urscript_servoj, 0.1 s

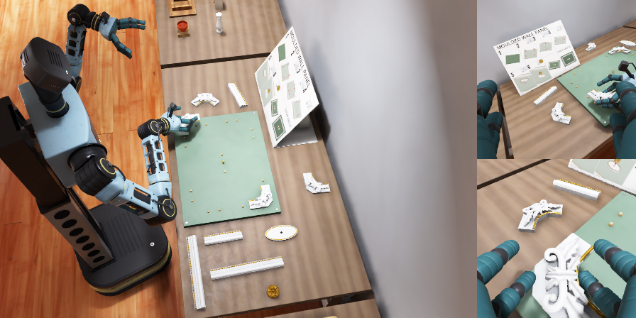R joints 28 23 -66 120 -7 -69 141, 468 40 96, 77 35 -54, 42 -91 1, 72, tips 19 -44 131, 19 44 131, -19 30 131, -19 -30 131. L joints 3 30 46 138 -86 90 -124, 400 283 348, 69 -66 -30, -72 -65 -24, 112, tips 19 66 131, 19 -66 131, -19 -66 131, -19 66 131. Torso joints 684. Base. Camera 134 -984 1486, 26 46 -85, 87 -49 1
servoj([0.4886, 0.4060, -1.1452, 2.0905, -0.1266, -1.2055, 2.4691]) # right
rq_move(91) # right
set_thumb([0.019, -0.044, 0.131]) # right
set_index([0.019, 0.044, 0.131]) # right
set_middle([-0.019, 0.030, 0.131]) # right
set_ring([-0.019, -0.030, 0.131]) # right
servoj([0.0540, 0.5282, 0.7956, 2.4016, -1.4973, 1.5746, -2.1606]) # left
rq_move(0) # left
set_thumb([0.019, 0.066, 0.131]) # left
set_index([0.019, -0.066, 0.131]) # left
set_middle([-0.019, -0.066, 0.131]) # left
set_ring([-0.019, 0.066, 0.131]) # left
set_torso([0.684])
set_base([0.000, 0.000, 0.0000])

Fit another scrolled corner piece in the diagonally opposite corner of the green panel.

servoj([0.4673, 0.4087, -1.1561, 2.0623, -0.1562, -1.1689, 2.4840]) # right
rq_move(90) # right
set_thumb([0.019, -0.044, 0.132]) # right
set_middle([-0.019, 0.011, 0.126]) # right
set_ring([-0.019, -0.011, 0.126]) # right
servoj([0.0540, 0.5282, 0.7965, 2.4022, -1.4967, 1.5750, -2.1604]) # left
set_base([0.000, 0.000, -0.0002])
